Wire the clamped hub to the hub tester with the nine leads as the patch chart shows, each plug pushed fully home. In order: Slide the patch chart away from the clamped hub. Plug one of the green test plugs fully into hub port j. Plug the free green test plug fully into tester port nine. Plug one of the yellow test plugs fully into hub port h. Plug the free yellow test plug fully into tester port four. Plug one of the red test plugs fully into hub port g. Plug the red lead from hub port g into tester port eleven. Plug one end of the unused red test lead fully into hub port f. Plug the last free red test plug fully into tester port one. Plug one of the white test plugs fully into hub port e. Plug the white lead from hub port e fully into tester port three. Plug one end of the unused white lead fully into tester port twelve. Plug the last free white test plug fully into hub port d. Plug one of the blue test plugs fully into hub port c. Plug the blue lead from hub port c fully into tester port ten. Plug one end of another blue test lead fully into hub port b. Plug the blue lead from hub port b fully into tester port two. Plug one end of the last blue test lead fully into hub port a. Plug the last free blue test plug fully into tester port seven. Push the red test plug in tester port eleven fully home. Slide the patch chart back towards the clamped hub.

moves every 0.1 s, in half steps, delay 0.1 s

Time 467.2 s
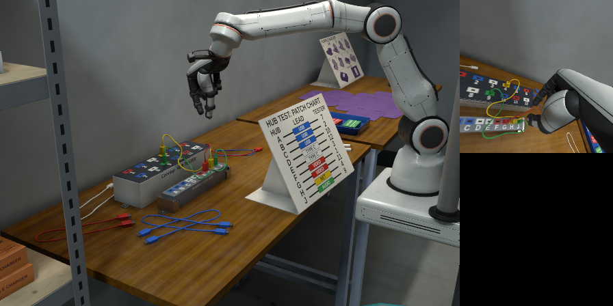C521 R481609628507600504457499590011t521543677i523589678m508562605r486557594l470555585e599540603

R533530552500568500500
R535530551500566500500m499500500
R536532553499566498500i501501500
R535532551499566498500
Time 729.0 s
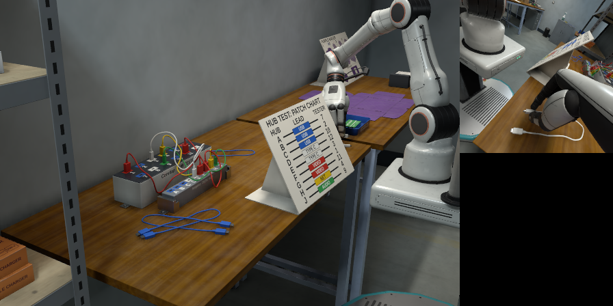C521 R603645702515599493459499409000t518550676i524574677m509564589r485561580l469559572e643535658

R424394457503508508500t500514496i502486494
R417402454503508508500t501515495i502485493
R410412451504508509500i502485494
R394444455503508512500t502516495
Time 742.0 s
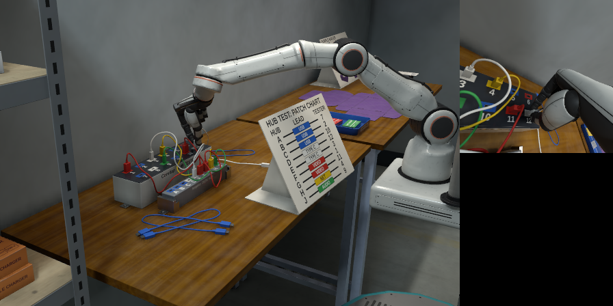C521 R469640652512597521445489582000t514550676i524572676m509564589r485561579l469559572e587565621

Rt508513497i502488495
Rt503505499i501496498
R502494499t500500499i500501500l500500501
Rt500499500i500501500l500500501
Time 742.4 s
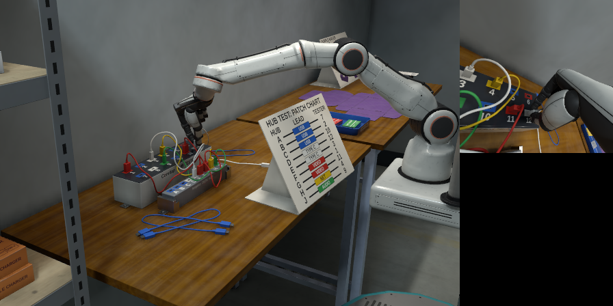C521 R469640652512597521445489583000t514549676i524573676m509564589r485561579l469559572e587565621

R503496501t501498500i500502500l501500500
Rt501498500i500502500l501500500
R504494502t502495500i499508500m500499502r500499502l501499501
R503492501t504497500i498511501m500501505r500500505l500500504
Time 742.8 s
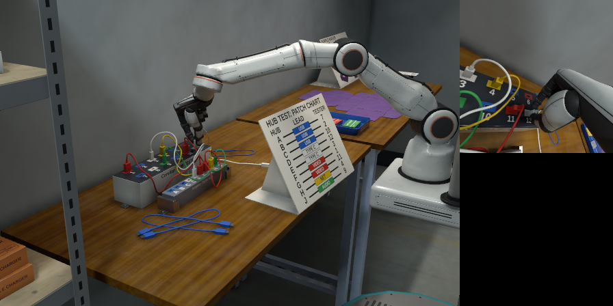C521 R469640652512597521444489582003t515546676i524577676m509564590r485561580l468559572e587565621

R502492499t505500500m500498509r500499506l501499505
R499488498m500499505r500499504l501497508
R498480497t503502501m500498509r501496506
R495470496t502501500m500500508r501498507l500500504
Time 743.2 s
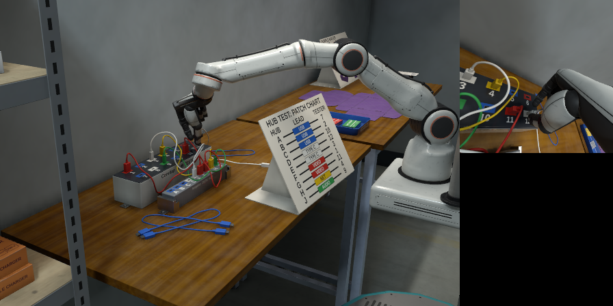C521 R469637652512597521445489583007t520546676i522586678m509562598r486559587l469556581e587565621

R493460493r500498505l501500502
R490446492r500500503l501500502
R490434492r500500502
R491434494l501499502
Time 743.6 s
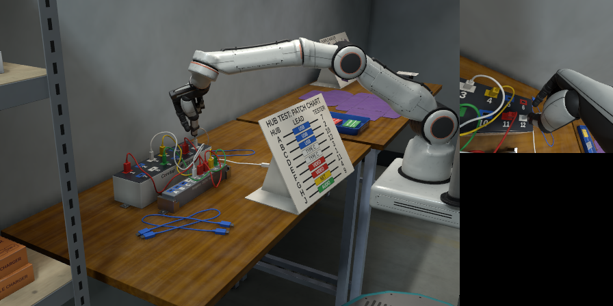C521 R466626650512597521445489583007t521546676i522586678m509562605r486557593l469556583e585568620

R494442494
R498466497
hold
hold
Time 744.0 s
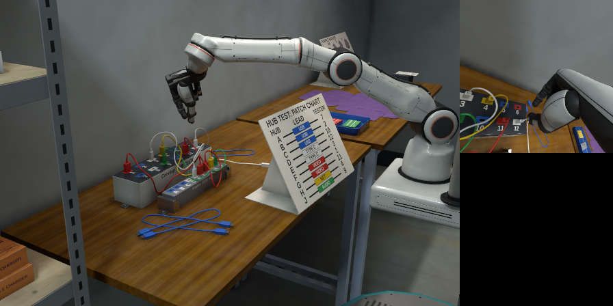C521 R465619649512597521445489582007t521546676i522586678m509562605r486557594l470555585e582572619

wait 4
R504496502
hold
hold
hold
R512476511498486501500
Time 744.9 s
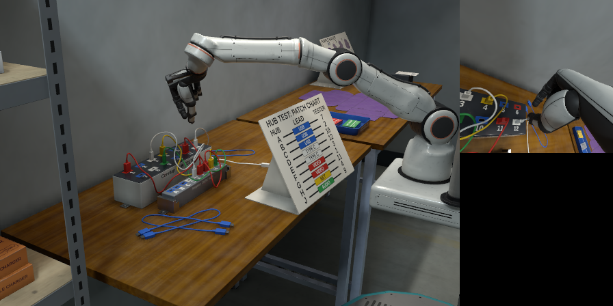C521 R465619649512597521445489582007t521546676i522586678m509562605r486557594l470555585e582572619

R522454522495474503500
R533430528491466504500
R536424526489458502500
R538414528489454502500
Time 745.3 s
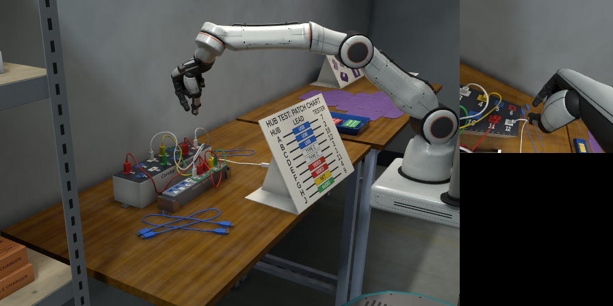C521 R469609654508598519429492570007t521546676i522586678m509562605r486557594l470555585e597553625

R543418525488448501500
R546426522488440500500
R549448516488438500500
R550476510490440499500
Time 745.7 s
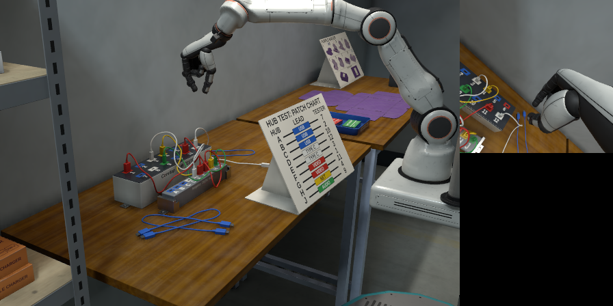C521 R477593658501599514407496536007t521546676i522586678m509562605r486557594l470555585e614540631

R549510506491442497500
R550534503491442497500
R554552502491442497500
R556564501493444497500
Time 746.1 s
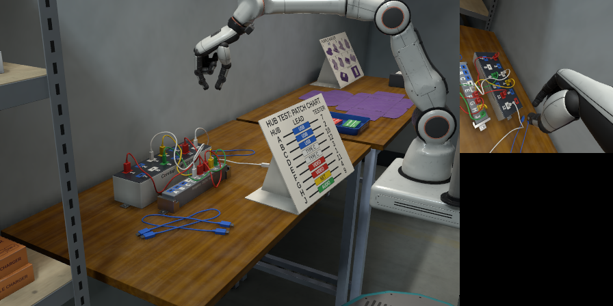C521 R487597659499600510400500492007t521546676i522586678m509562605r486557594l470555585e622536636

R560576501493442497500
R563586501494440494500
R566594502494440494500
R570602504496440493500
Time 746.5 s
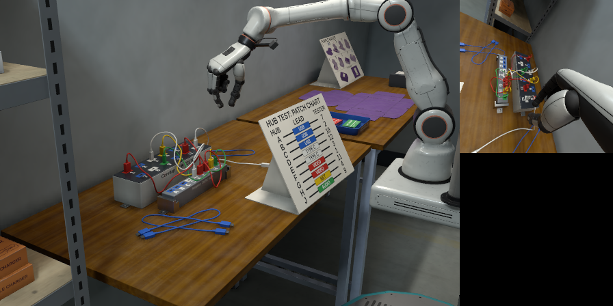C521 R500614659498600507413502451007t521546676i522586678m509562605r486557594l470555585e623536640

R572604508496442493500
R570600509497444492500
R572602510497444492500
R566596509497452492500
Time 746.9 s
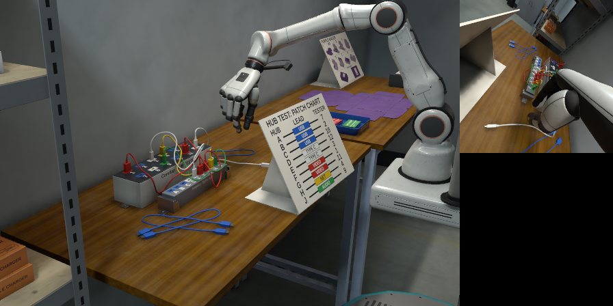C521 R515637660500600506442504419007t521546676i522586678m509562605r486557594l470555585e618540645

R555586507498464494500
R537564502499480496500
R522546497
R509522496501498497500
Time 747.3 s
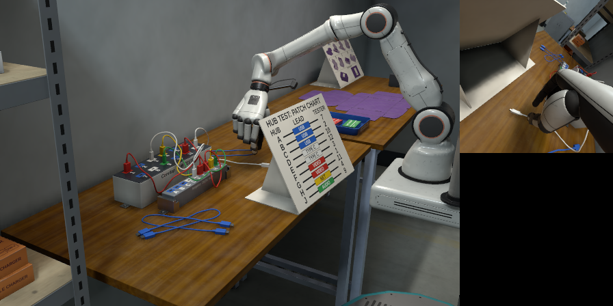C521 R524653661501600505462505408007t521546676i522586678m509562605r486557594l470555585e614543648

hold
hold
hold
R503498501
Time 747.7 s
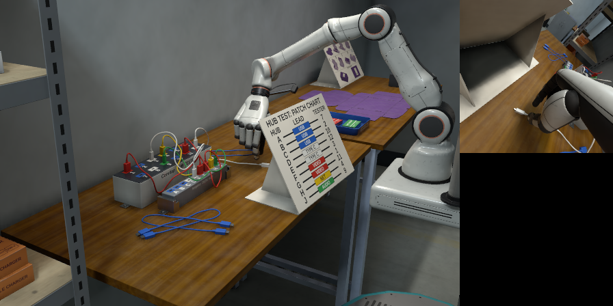C521 R525655661502600505462506408007t521546676i522586678m509562605r486557594l470555585e614543649

hold
R510502501498500501500
R523510502497502502500
R529518505
R527520504498502501500
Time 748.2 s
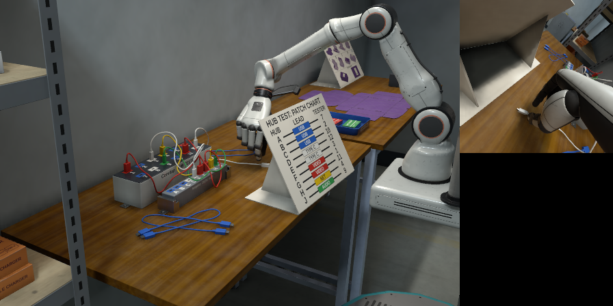C521 R528658661501600504461504408007t521546676i522586678m509562605r486557594l470555585e616542649

R516520502
R507518500
R503516501
R503512501
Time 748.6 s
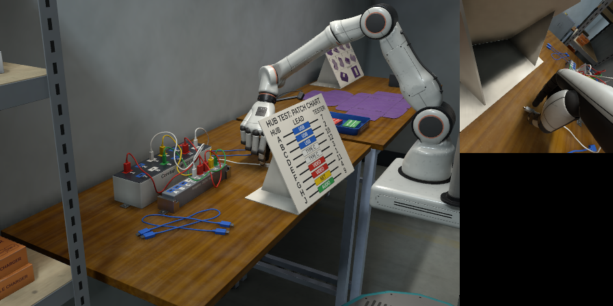C521 R530662661501600503461504408007t521546676i522586678m509562605r486557594l470555585e615543650

R503508501
hold
R502500499
hold
hold
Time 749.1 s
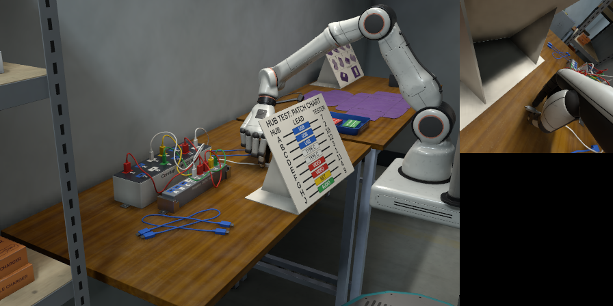C521 R530664661501600504461504408007t521546676i522586678m509562605r486557594l470555585e614543650

R503498501
Rt500501500
Rt500504500i500497500
hold
Rt500504500
Rt500503500i500497500
Rt500503500
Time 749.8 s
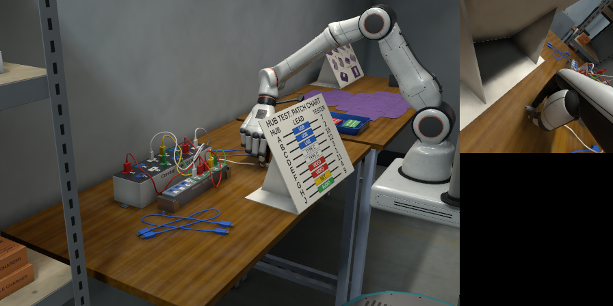C521 R530663661501600504461504408001t521551676i522583678m509562605r486557594l470555585e614543650

Rt500503500i500497500
Rt500503500i500497500
Rt500501500i500501500
Rt501504499i501496499r500500499l500500499
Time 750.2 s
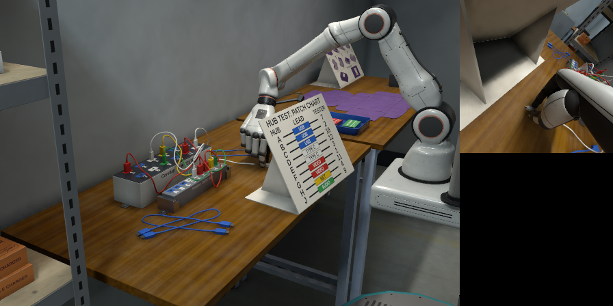C521 R530663661501600504461504408000t521553677i523581678m509562605r486557594l470555585e615543650

Rt501509497i502491497m500500496r500500496l500500497
Rt501513495i502486495l501500496
Rm500500495r500500496l501501496
Rt501513496i502487496m500500496r500500496l501501496
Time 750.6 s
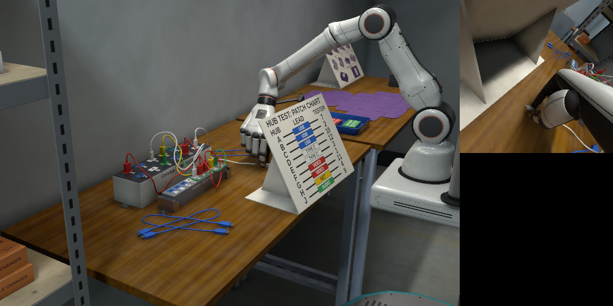C521 R530663661501600504461504408000t522555676i523580677m509562601r486557590l470555581e614543650

Rm500500496r500500496l501501496
Rm500500496r500501496l501501497
Ri502487495m500500496r499501496l500501497
Rm500500496r499501496l500501497
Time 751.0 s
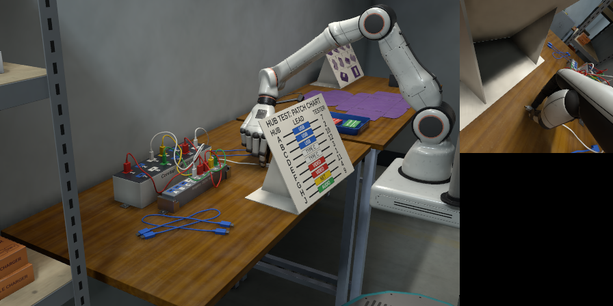C521 R530664661501600504461504408000t522555676i523579678m509563596r487558585l470557577e614543650

Rm500500496r499501496l500501497
Rm500500496l500501497
hold
R503496501m500501497r500502498l500501499
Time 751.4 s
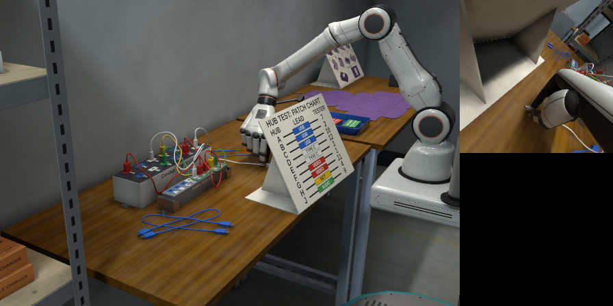C521 R530663661501600504461504408000t522555676i523579677m510563591r486558581l469558573e614543650

R503492501
R503482501
R502476499
R502482499
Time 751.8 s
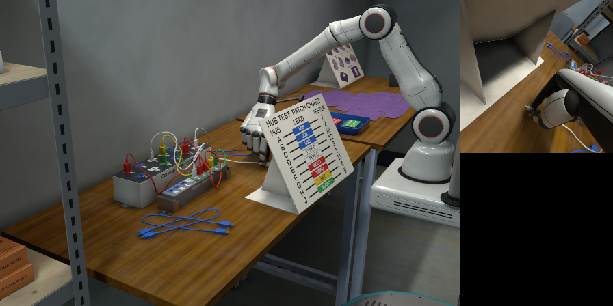C521 R530661661501600504461504408000t522555676i523579677m510564589r486560580l469559572e616542649

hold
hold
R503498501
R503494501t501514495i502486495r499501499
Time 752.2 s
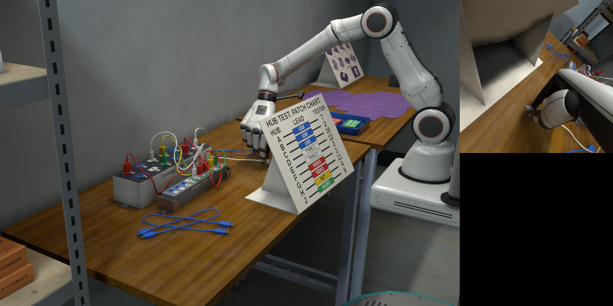C521 R530660661501600504461504408000t522555676i523579677m510564589r486560580l469559572e616542649

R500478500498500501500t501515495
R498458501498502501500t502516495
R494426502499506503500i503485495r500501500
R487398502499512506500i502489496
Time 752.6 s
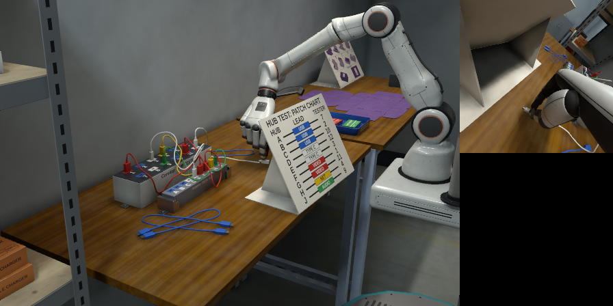C521 R530653661501600503460503409000t522559675i524575676m510564589r485561579l469559572e619540648

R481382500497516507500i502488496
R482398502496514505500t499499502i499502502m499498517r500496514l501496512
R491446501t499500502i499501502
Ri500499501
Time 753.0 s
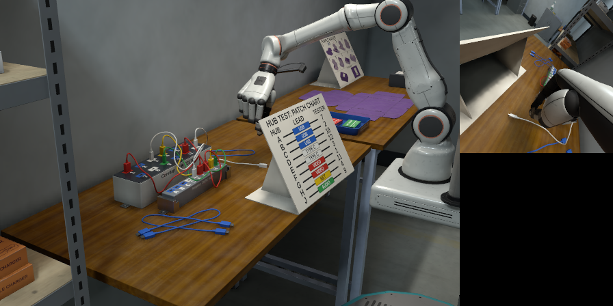C521 R526631662496600501451499413000t521558676i523577678m509561598r486558587l469556579e626536644

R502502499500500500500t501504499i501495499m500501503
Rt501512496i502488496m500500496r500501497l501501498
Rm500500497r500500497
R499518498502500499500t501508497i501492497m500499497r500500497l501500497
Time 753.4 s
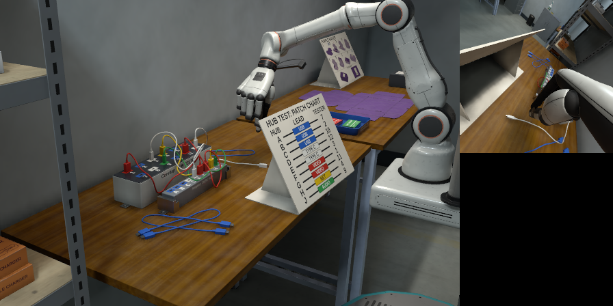C521 R525631662497600501451499413000t521559677i523575678m509562603r486557591l470556583e625536644

R492548498502500496500t501498499i500501499m500500501r500500501l501500500
R485578495501502494500t500489500i499510500m500500503r500500503l500500502
R481596496504502495500t500487500i499512500
R485586495504502495500r500500502l500500502
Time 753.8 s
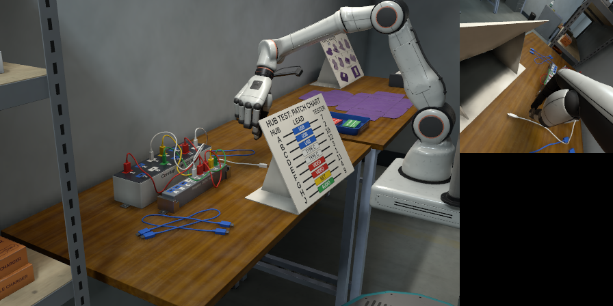C521 R523644661500600502450502413000t521553676i523580678m509562604r486557592l470556583e618540647

R491562497503502498500
R497530499
R500510500501500502500
hold
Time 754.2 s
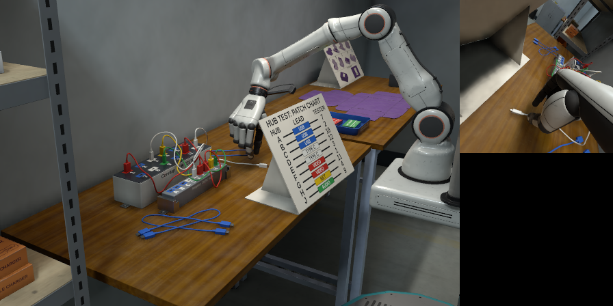C521 R521655661503600504449505414007t521546676i522587678m509562605r486557594l470556584e614543648

hold
R507498500
R523504499498494501500t500501500
R539512501498490501500
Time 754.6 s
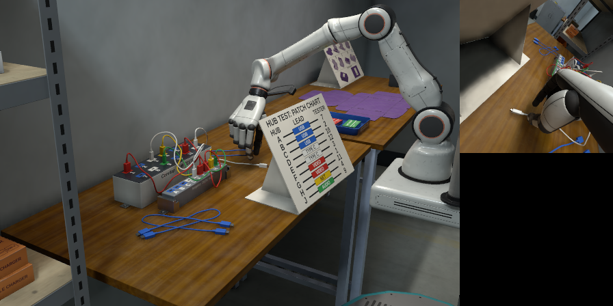C521 R521656660502600504450505414008t521546676i522587678m509562605r486557594l470556584e615543648

R539518501498490501500
R531520499498492501500
R516520499
R506520501
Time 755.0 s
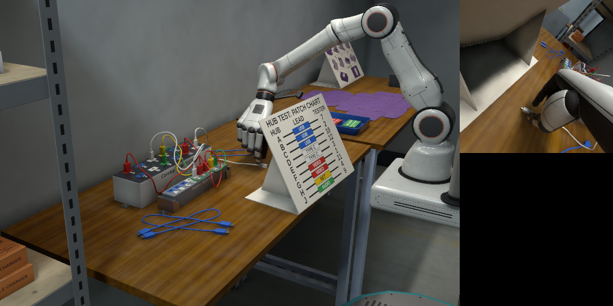C521 R528660660501600503456503410007t521546676i522587678m509562605r486557594l470556584e616542649

R503518501
R502514499
hold
hold
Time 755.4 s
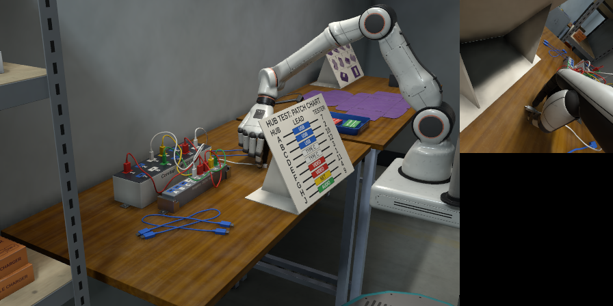C521 R528664660501600503456503410007t521546676i523587678m509562605r486557594l470556584e614543649

hold
R503500501
R503502501i499501501
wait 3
R503500501t500502500i500498500
R503498501t500504500i500496500
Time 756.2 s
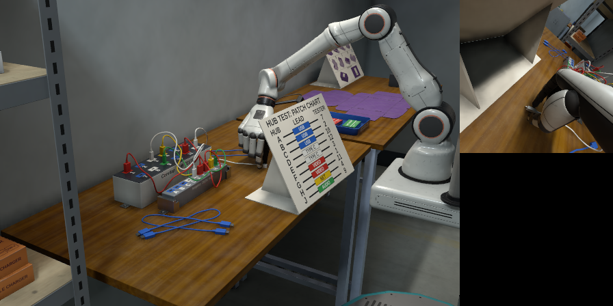C521 R528664660501600503456503410006t521547676i522586678m509562605r486557594l470556584e614543650

Rt500504500i501495500
Rt500504500i501495500
Rt500504500i501495500
Ri500495500
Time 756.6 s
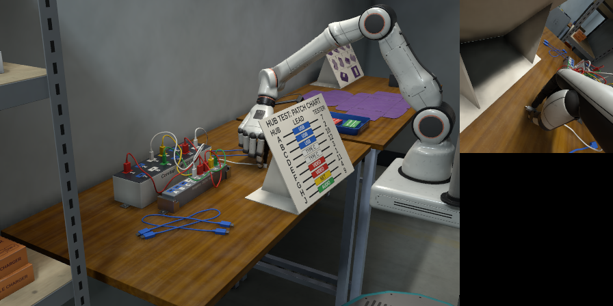C521 R528664660501600503456503410000t522552676i523581679m509562605r486557594l470556584e615543649

Rt500501500i500499499
Rt500504499i501494498m500500499r500500499
Rt501510497i502489496m500500496r500500496l500500496
Rt501515495i502484494m500500495l501500496
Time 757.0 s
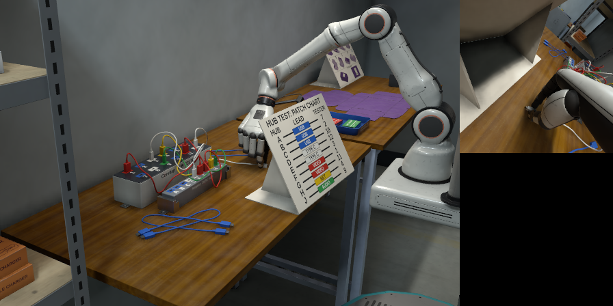C521 R528664660501600503456504410000t522552677i523579678m509562604r486557592l470556583e615543649

R503494501i502485495m500500495r500500496l501501496
R503490501m500500495r500500496l501501496
R500484500m500500496r500501496
R500482500i503485495m500500496r500501496l500501497
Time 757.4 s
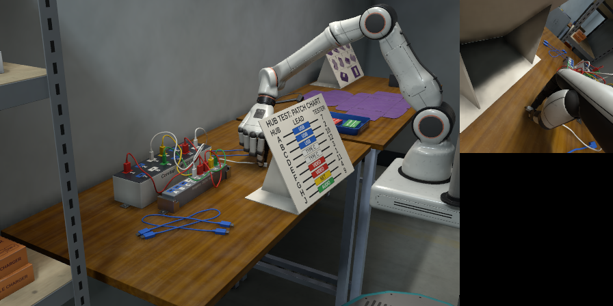C521 R528662660501600503456503410000t521553676i523578678m509562597r486557587l470557578e615543649

R503486501m500500496r500501496l500501497
hold
Rm500500496r500501496l500501497
hold
